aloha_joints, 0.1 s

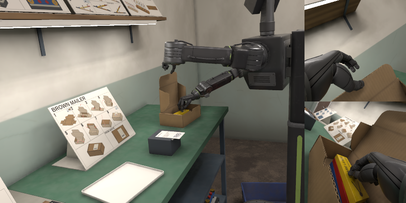R joints 57 40 -86 98 34 -15 37, 530 -9 57, 22 41 -89, 61 65 45, 0, tips 14 48 101, 22 41 104, 5 44 101, -8 35 50, -18 34 46. L joints 101 34 -101 111 28 -54 99, 594 5 303, 44 -34 -83, -86 11 -50, 30, tips 12 -18 104, 20 -61 106, 5 -61 105, -9 -34 56, -18 -33 51. Torso joints 724. Base. Camera -258 1371 517, 57 -79 -24, -82 -57 -9
[1.770, 0.601, -1.761, 1.940, 0.490, -0.943, 1.725, 0.37, 0.012, -0.018, 0.104, 0.020, -0.061, 0.106, 0.005, -0.061, 0.105, -0.009, -0.034, 0.056, -0.018, -0.033, 0.051, 0.993, 0.697, -1.500, 1.718, 0.592, -0.254, 0.653, 0.00, 0.014, 0.048, 0.101, 0.022, 0.041, 0.104, 0.005, 0.044, 0.101, -0.008, 0.035, 0.050, -0.018, 0.034, 0.046, 0.724, 0.000, 0.000, 0.000]

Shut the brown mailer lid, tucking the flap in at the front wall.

[1.764, 0.596, -1.760, 1.923, 0.485, -0.929, 1.722, 0.36, 0.012, -0.018, 0.104, 0.020, -0.060, 0.106, 0.005, -0.061, 0.105, -0.009, -0.034, 0.056, -0.018, -0.033, 0.051, 0.989, 0.684, -1.520, 1.687, 0.603, -0.242, 0.650, 0.00, 0.010, 0.038, 0.104, 0.022, 0.041, 0.103, 0.005, 0.046, 0.105, -0.008, 0.035, 0.050, -0.017, 0.034, 0.046, 0.723, 0.000, 0.000, 0.000]
